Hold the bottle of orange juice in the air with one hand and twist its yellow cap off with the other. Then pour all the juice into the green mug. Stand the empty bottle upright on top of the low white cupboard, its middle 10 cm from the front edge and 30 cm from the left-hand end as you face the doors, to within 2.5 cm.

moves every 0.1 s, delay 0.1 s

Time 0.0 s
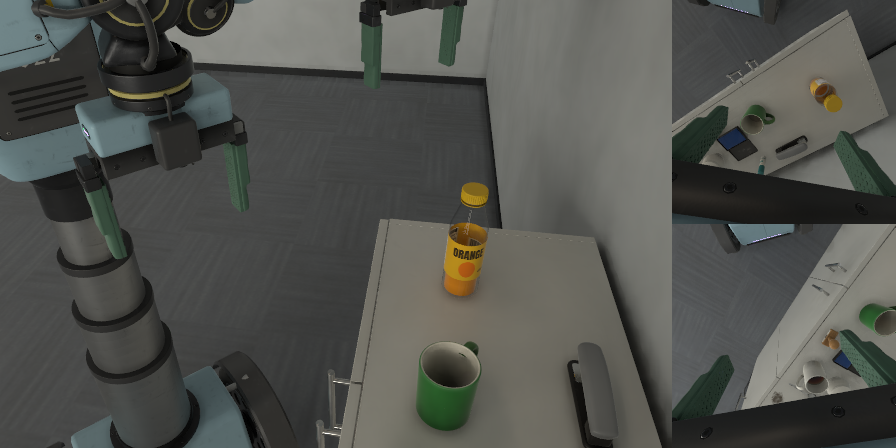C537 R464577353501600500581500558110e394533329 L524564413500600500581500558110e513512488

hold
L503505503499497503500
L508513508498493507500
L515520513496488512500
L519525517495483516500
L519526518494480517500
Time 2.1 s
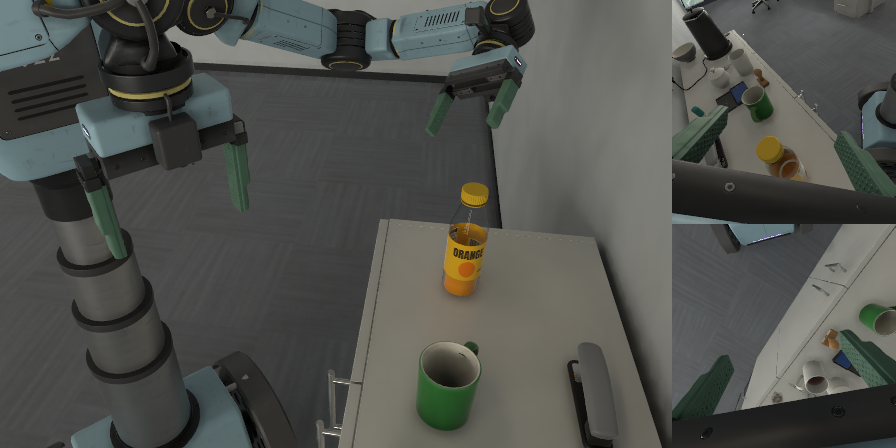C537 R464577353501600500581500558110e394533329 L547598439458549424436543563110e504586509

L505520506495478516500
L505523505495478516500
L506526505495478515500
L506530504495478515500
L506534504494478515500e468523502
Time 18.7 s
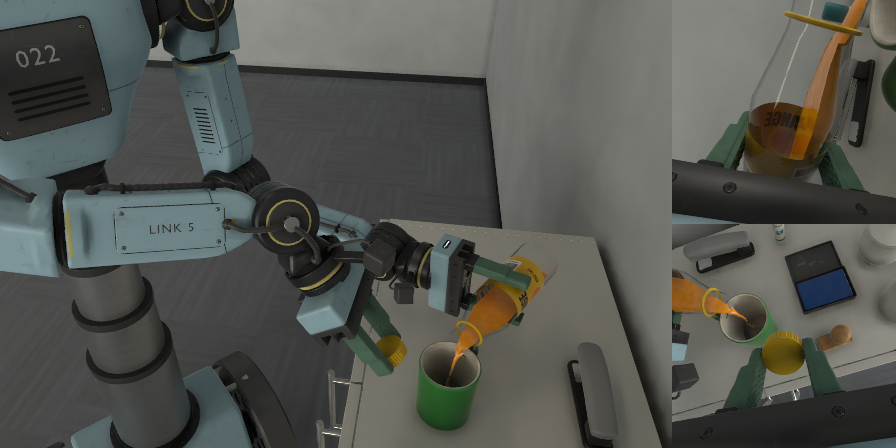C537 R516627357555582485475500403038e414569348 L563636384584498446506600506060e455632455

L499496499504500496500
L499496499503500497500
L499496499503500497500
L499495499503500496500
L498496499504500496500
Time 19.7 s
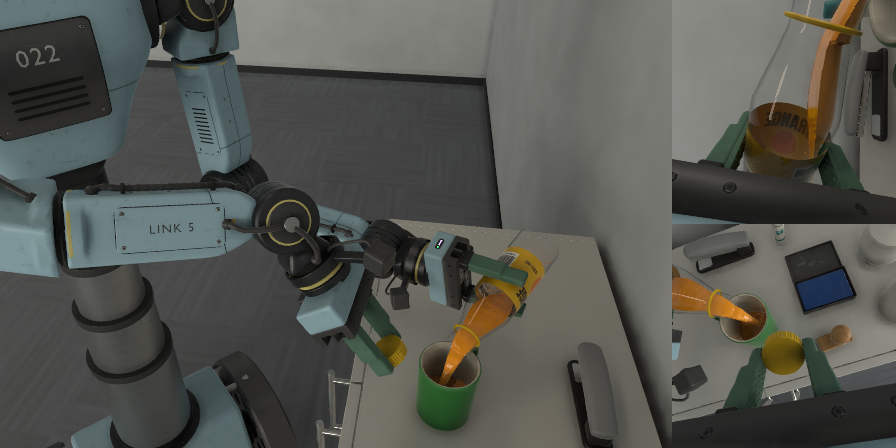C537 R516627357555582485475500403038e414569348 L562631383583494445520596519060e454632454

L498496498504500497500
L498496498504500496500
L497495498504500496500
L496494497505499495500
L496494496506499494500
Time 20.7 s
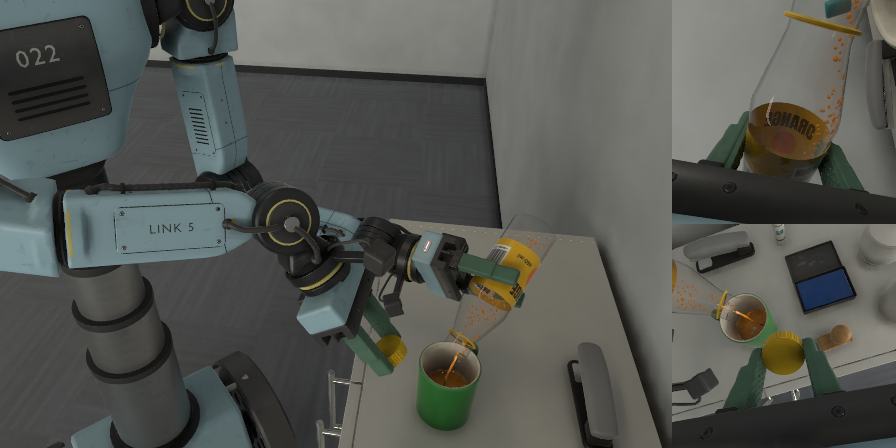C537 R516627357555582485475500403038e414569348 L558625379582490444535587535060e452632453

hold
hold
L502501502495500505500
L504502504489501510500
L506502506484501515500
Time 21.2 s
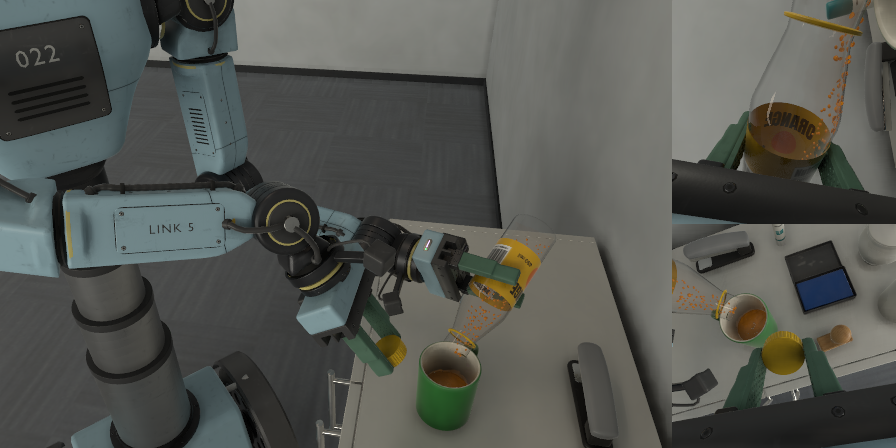C537 R516627357555582485475500403038e414569348 L559626380583491444530590531060e452632453

L507503507481501519500
L507504507480500521500e507500508
L507504507479500521500e507500508
L505504508479500521500e505500507
L502504509479501521500e502500507
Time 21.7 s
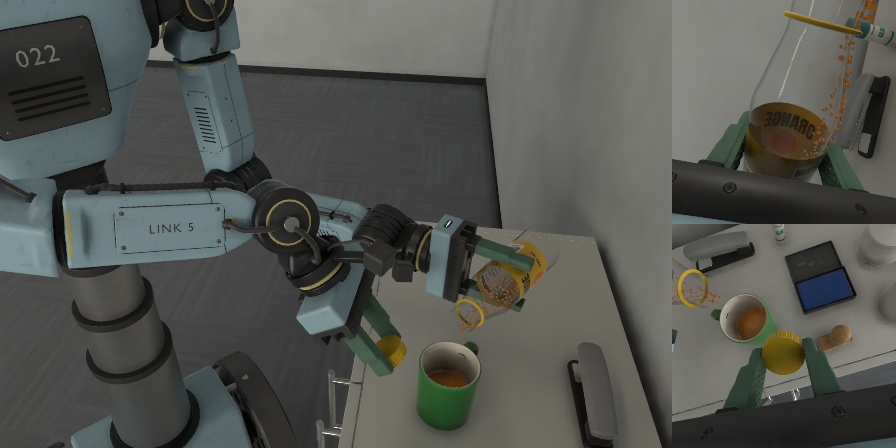C537 R516627357555582485475500403038e414569348 L563627384584501446495600495060e456632456

L496504509479501521500e496501507
L490504509479501521500e491501507
L486505508480500521500e488501507
L484505509480500520500e486501508
L484504509479500520500
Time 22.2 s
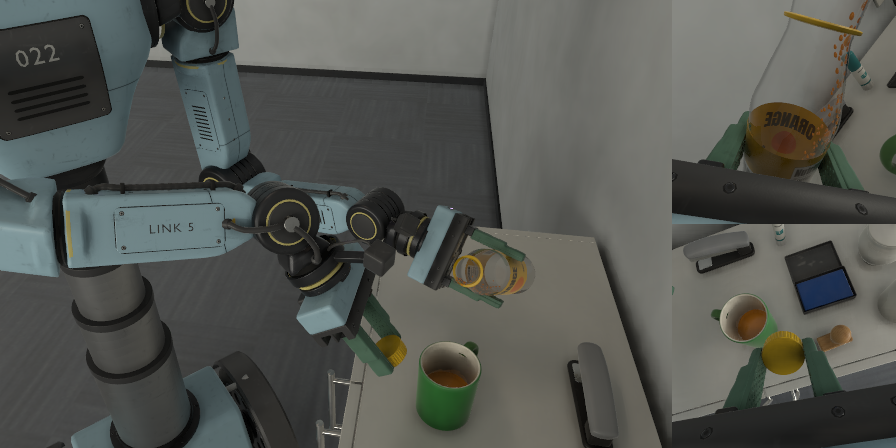C537 R516627357555582485475500403038e414568348 L558630388581513443458580458060e453633460

L484504509479501521500
L483504509479501521500
L483504508479501520500
L483504508479500521500
L484505509480500521500
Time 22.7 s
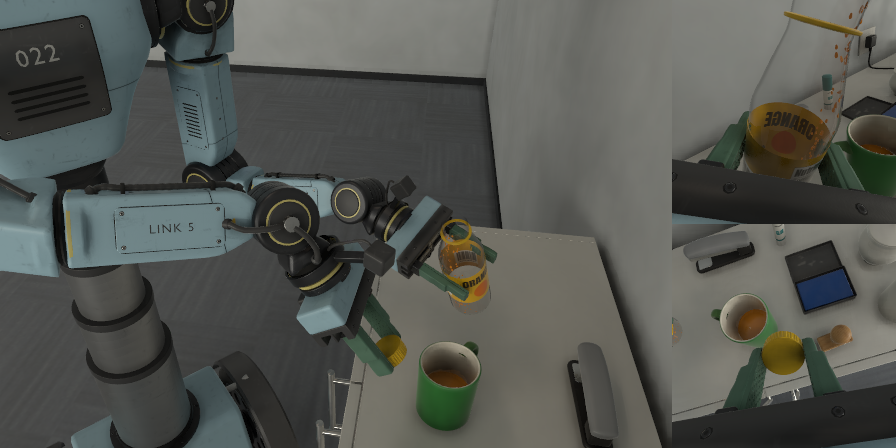C537 R516627357555582485475500403038e414569348 L549632393575519436434536434060e445633464

L486513507482501518500
L489521506485501514500
L493526503491500508500e500499518
L498525501498500503500
L500518500
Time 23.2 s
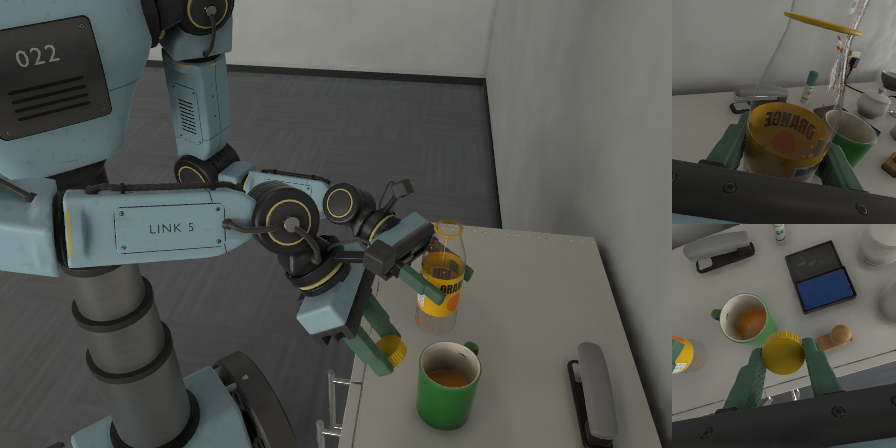C537 R516627357555582485475500403038e414569348 L543642396570520431430500429060e440632470

L500511500
L500505500500500500500
hold
hold
hold
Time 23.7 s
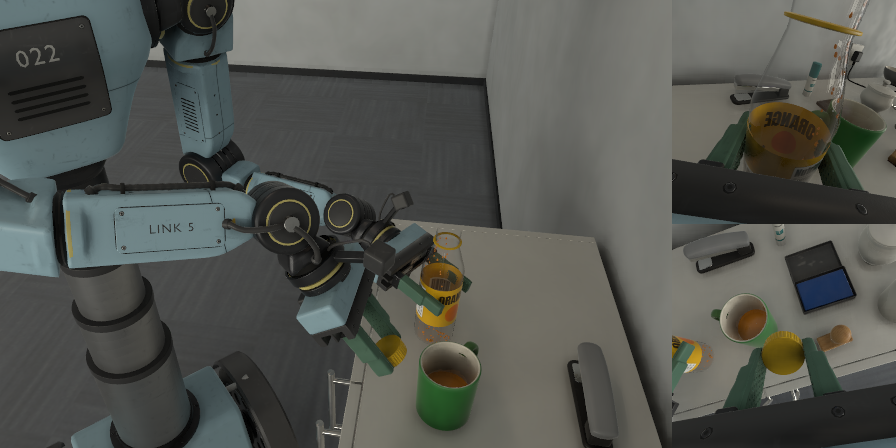C537 R516627357555582485475500403038e414569348 L543646396569521431429500429060e441632473

L500500500500500500528
hold
hold
hold
hold
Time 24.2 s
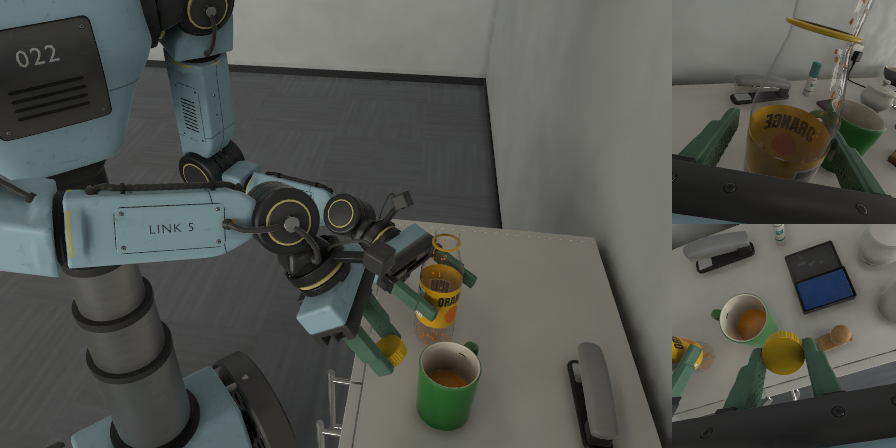C537 R516627357555582485475500403038e414569348 L543646396569521431429500429088e441632473

hold
L497499503
L491496509
L484493516
L478491522
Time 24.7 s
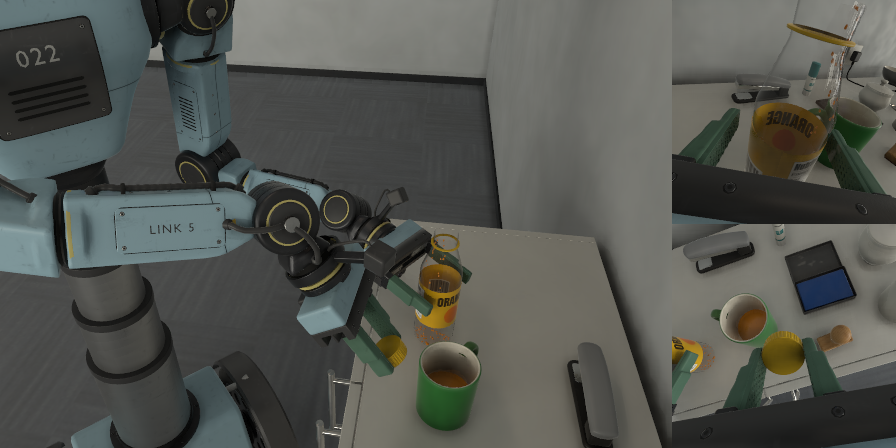C537 R516627357555582485475500403038e414569348 L540645399569521431429500429088e439632475

L475488526
L475485529
L477482531e479485533
L481477532
L486475530
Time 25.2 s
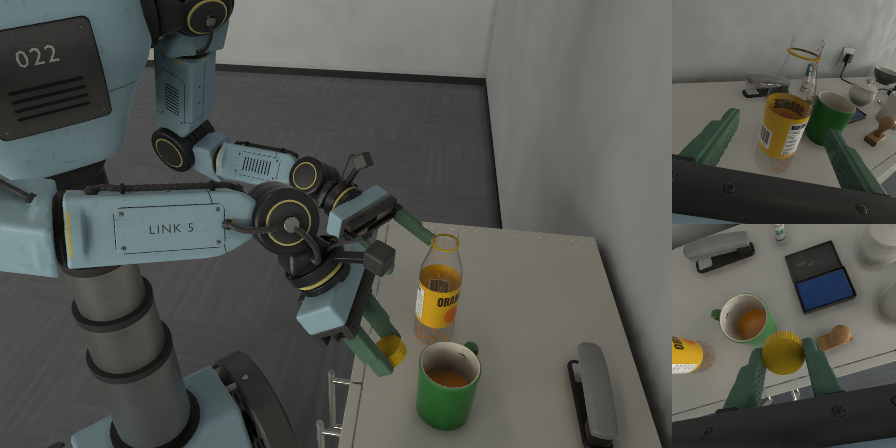C537 R516627357555582485475500403038e414569348 L527637415569521431430500429088e426626488

L490478525
L494485516
L498494507
hold
hold
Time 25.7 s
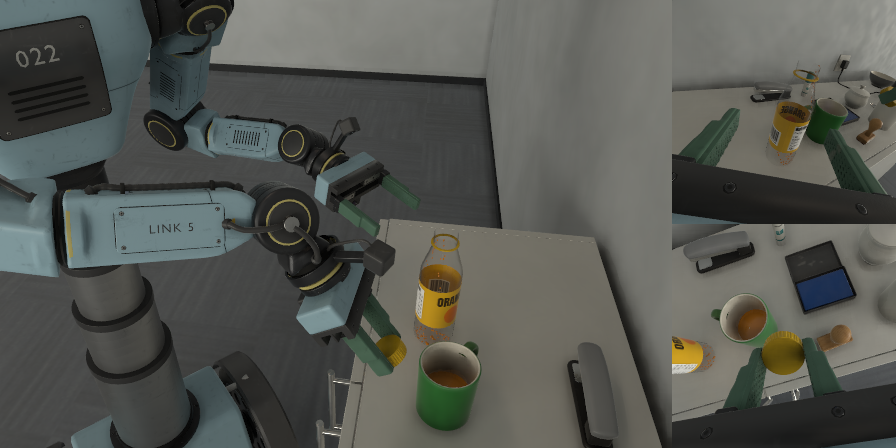C537 R516627357555582485475500403038e414569348 L524628424569521431430500429088e421620498

hold
R500501500 L500501500
R500506500e501504500 L500506500e502505502
R500514500e501511500 L500513500e501513502
R500520500e500519500 L500520500e501519501
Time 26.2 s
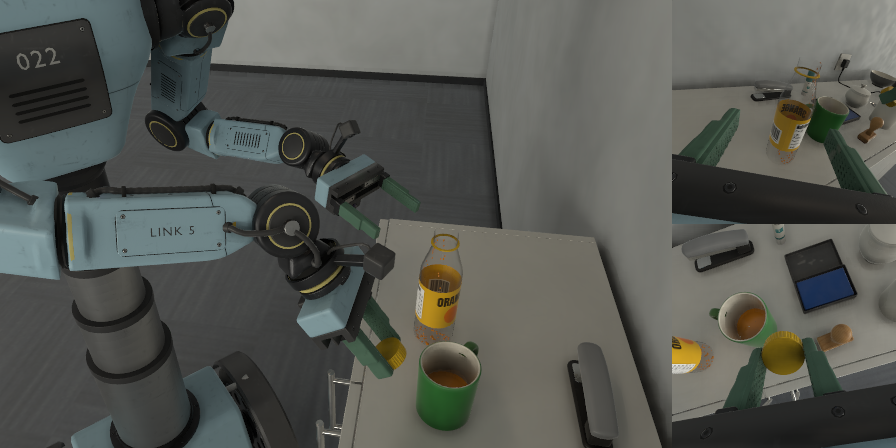C537 R516630357555582485475500403038e414569348 L524631424570521431430500429088e421621499

R500525500e500523501 L500525500e501520502
R500525499e500523501 L500525500e501520502
R500523500e500522501 L500523500e501520501
R500521500e500520500 L500521500e500520500
R500520500e500520500 L500520500e500520500
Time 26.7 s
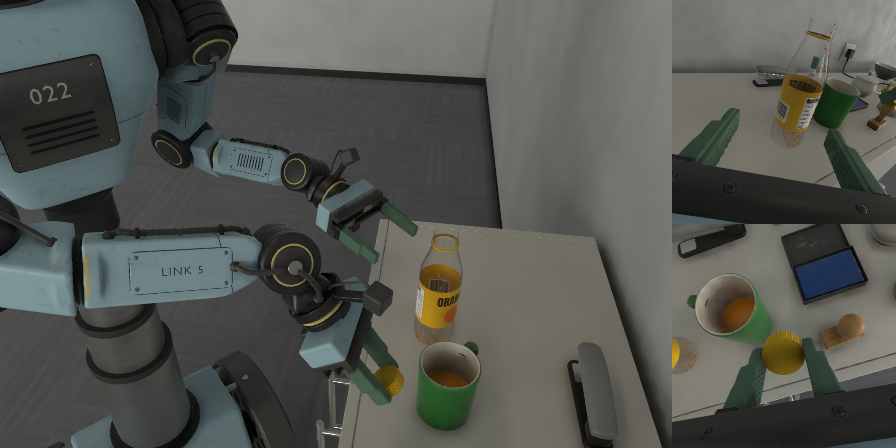C537 R516642357555582485475500403038e414581348 L524643424570521431430500429088e421631500

R500519500e500520500 L500519500e500521499
R500520500e500520499 L500519500e500521499
R500519500e500520499 L500519500e500521499
R500519500e500520499 L500520500e500521500
R500519500e500520499 L500519500e500522499
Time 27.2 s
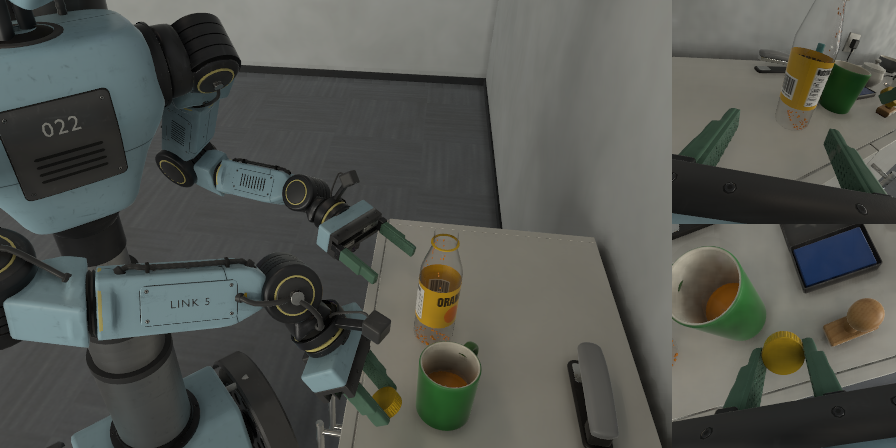C537 R516653357555582485475500403038e414592348 L524654424570521431430500429088e421643500

R500514499e500517498 L500514500e499521497
R500507499 L500507500e499513497
Le500504499
hold
hold
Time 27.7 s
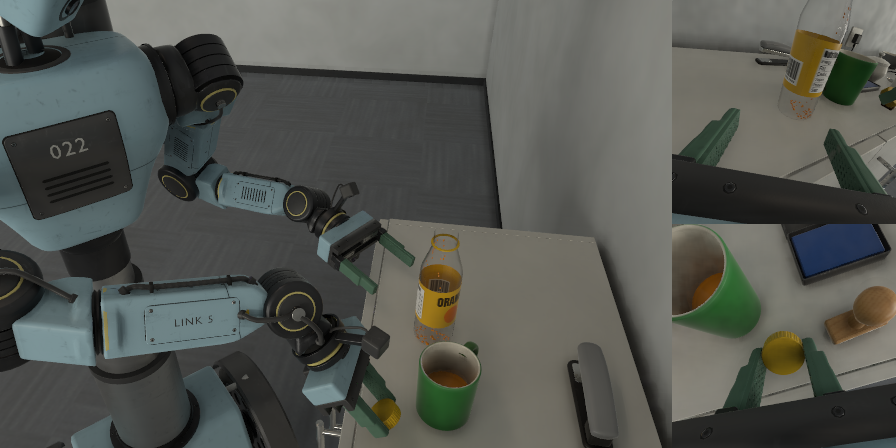C537 R516658357555582485475500403038e414599348 L524659424570521431430500429088e421651499

hold
R500505501501500500509
R500510501
R502514500500500500509
R503515499500500500509
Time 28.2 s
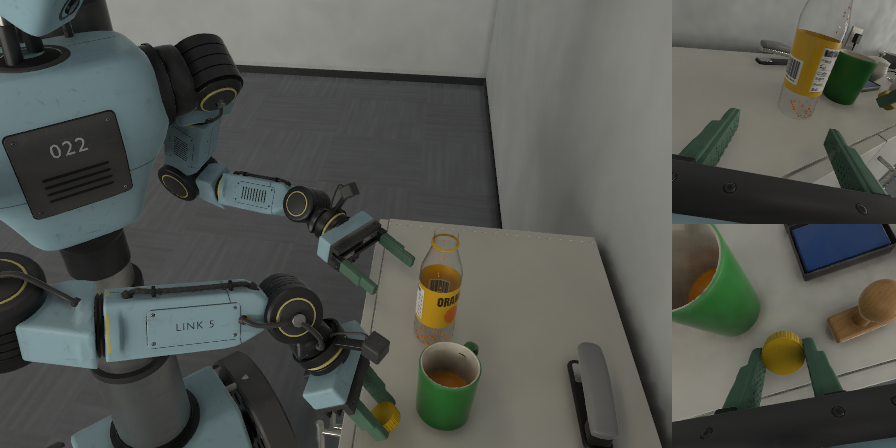C537 R516661357555582486475500403039e414600348 L524659424570521431430500429088e421651499

R505512499500500500509
R507507498
R507505498500500500509
R506505498500500499509
R503503499
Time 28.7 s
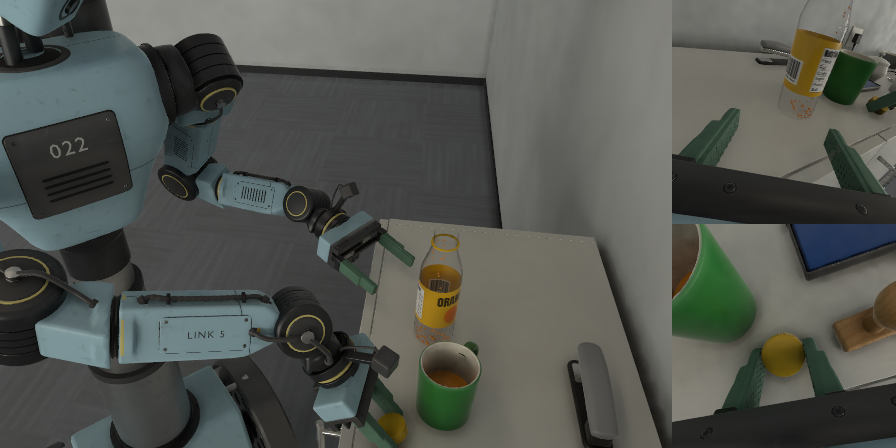C537 R519665356555582486475500403039e416603353 L524659424570521431430500429088e421651499

hold
hold
R501502500500500500511
hold
hold
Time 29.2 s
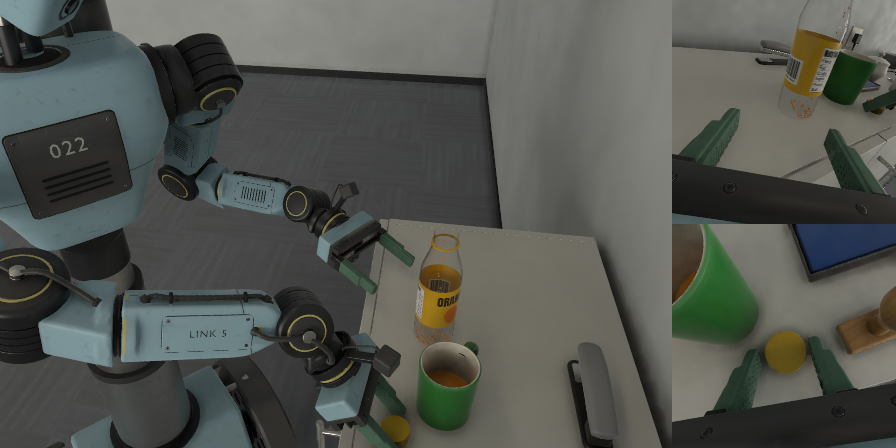C537 R520665357556582486475500403050e417603354 L524659424570521431430500429088e421651499

hold
R497498498
R493490499
R488479502
R482471504
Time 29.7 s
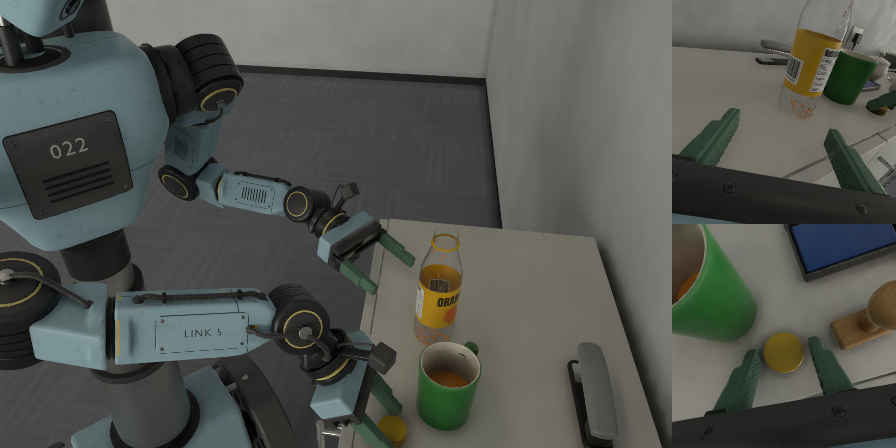C537 R518663356556582485475500403050e416602351 L524659424570521431430500429088e421651499

R476468501
R471468498
R467470495e475477470
R464471493
R466475493
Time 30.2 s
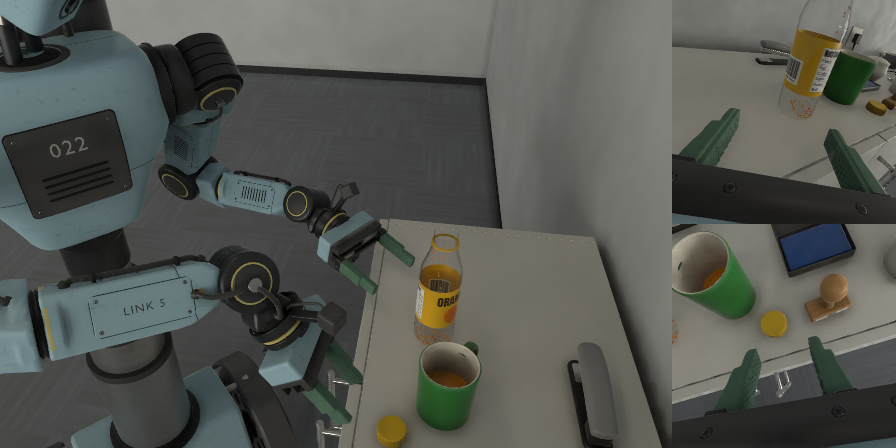C537 R502646356556581485475500403050e405592336 L524659424570521431430500429088e421650499

R473481494
R483487497
R492494499
hold
hold
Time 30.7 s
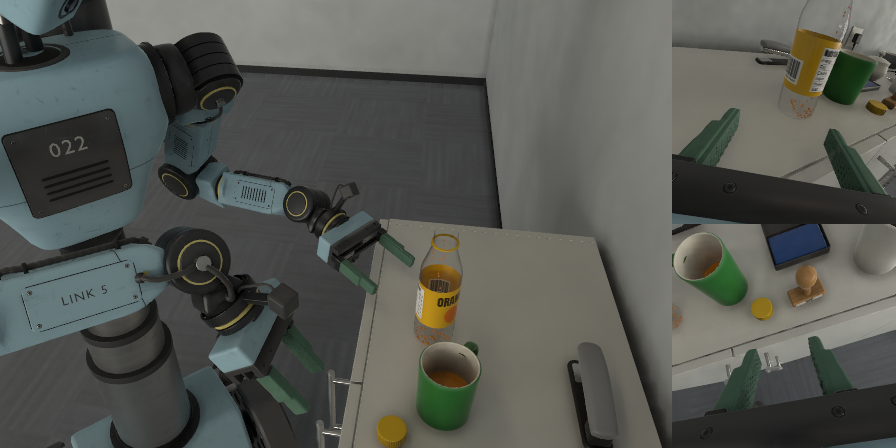C537 R492638354556582486475500403050e395586327 L524659424570521431430500429088e421650499

hold
hold
hold
hold
hold
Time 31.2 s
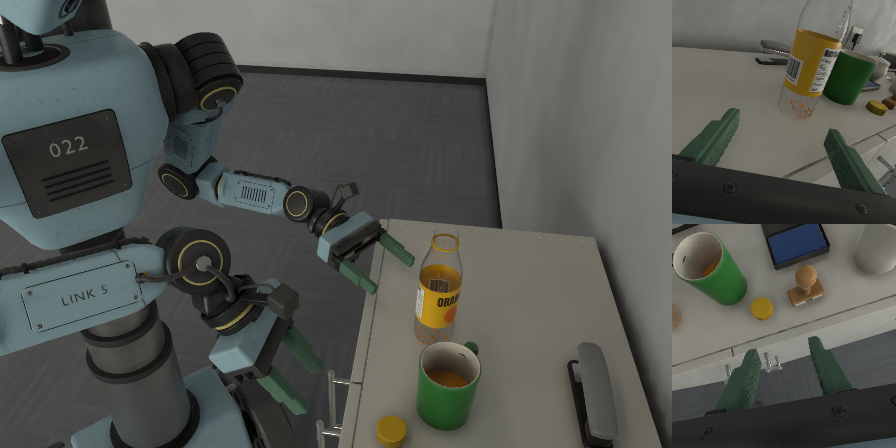C537 R492638354556582486475500403050e395586327 L524659424570521431430500429088e421650499

hold
hold
hold
hold
hold
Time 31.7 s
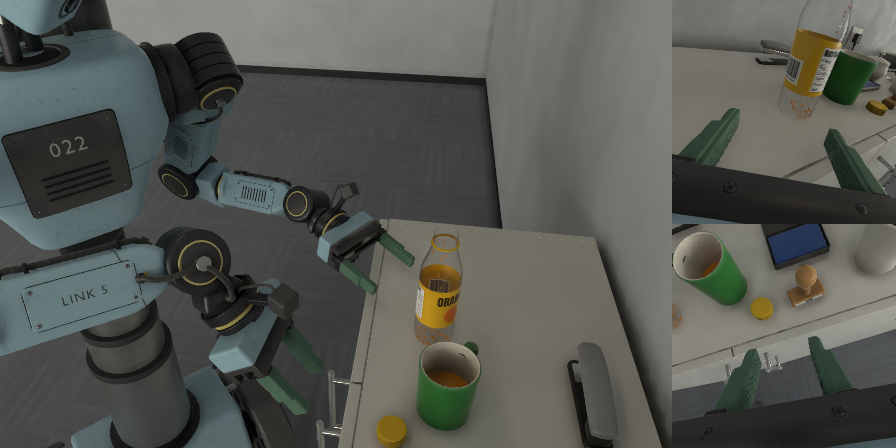C537 R492639354556582486475500403050e395586327 L524659424570521431430500429088e421650499

hold
hold
hold
hold
hold
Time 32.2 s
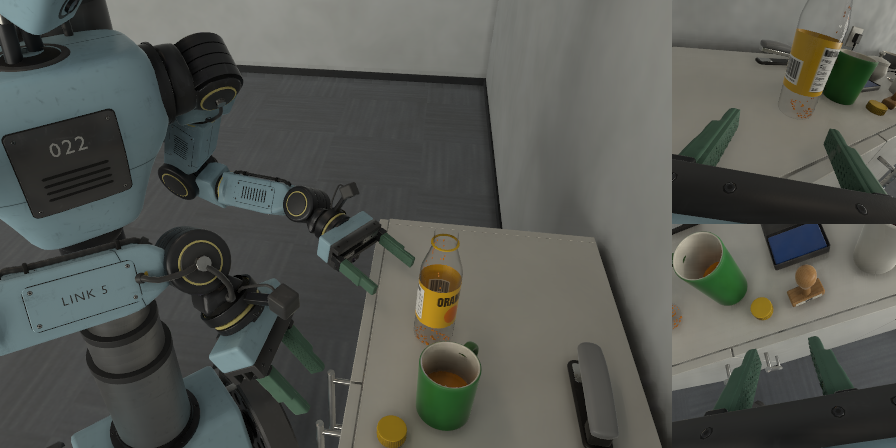C537 R492639354556582486475500403050e395586327 L524659424570521431430500429088e421650499

done
